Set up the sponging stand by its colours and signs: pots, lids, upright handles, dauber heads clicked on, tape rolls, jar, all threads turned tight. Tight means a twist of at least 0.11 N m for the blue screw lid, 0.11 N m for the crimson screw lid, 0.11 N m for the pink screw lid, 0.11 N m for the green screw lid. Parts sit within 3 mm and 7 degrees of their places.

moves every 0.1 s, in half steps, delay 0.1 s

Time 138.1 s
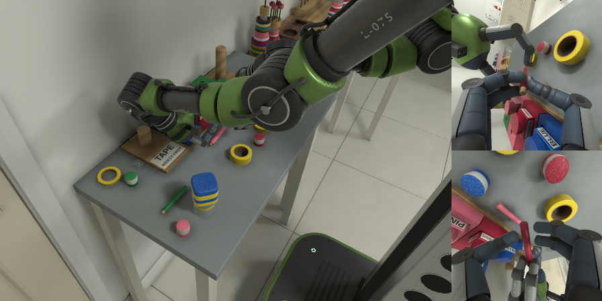C547 R508656423470594484547500412024t500479629i512520630m488520630e619596425 L498651418581534547488589456001t500509629i512490630m488492630e523581359

Rt500499501
Rt500499500
hold
R507488504
R517468514500502500500
R533454535502510501500
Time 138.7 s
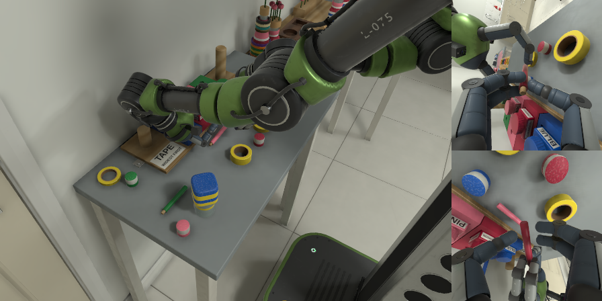C547 R509653425470594484547500412025t500478629i512520630m488521631e620596425 L498652418581534547488589456001t500509629i512490630m488492630e523581359

R552450562503520503500
R560458577505526504500
R556468576505524504500
R541478557503518503500 L496484507496502507500
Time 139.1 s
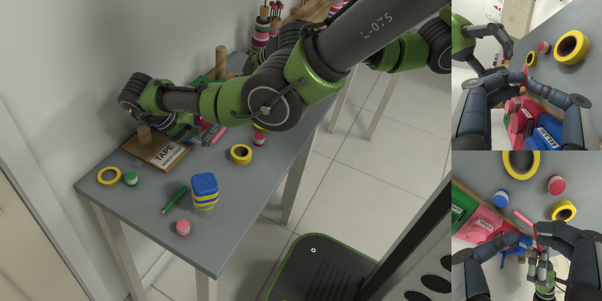C547 R517647436466594490535503406025t500478629i512520630m488521631e628596426 L498651418581535547488589455001t500509629i512490630m488492630e523581359

R523488532 L480458523491506522500
L459428544483514547500
L440404565474522576500
L426406584465528598500
